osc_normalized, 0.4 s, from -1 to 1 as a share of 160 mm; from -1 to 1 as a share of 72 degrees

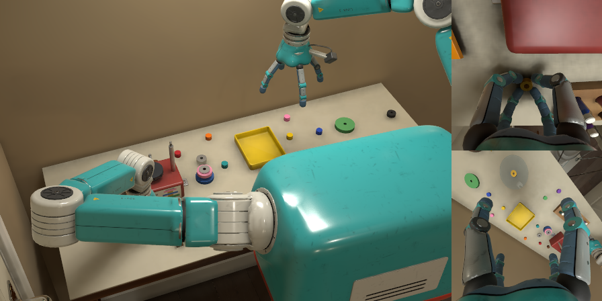R 419 12 305, 0 0 -100, 0 100 0, 126, tips 0 -73 123, 72 0 123, 0 72 123, -72 0 123. L 328 416 12, 0 -1 -100, 75 -66 0, 23, tips 0 19 123, 18 0 123, 0 -18 123, -17 0 123. Base. Camera -634 479 1230, 68 -19 -71, -28 -96 0

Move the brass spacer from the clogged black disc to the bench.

[0.000, 0.000, 0.000, 0.000, 0.000, 0.000, -1.00, 0.000, 0.000, 0.000, 0.000, 0.000, 0.000, 0.000, 0.000, 0.000, 0.000, 0.000, 0.000, 0.004, -0.001, 0.015, -0.007, 0.002, 0.007, 0.61, 0.000, 0.000, 0.000, 0.008, 0.000, -0.002, 0.000, 0.000, 0.000, -0.006, 0.000, -0.002, 0.000, 0.000, 0.000]
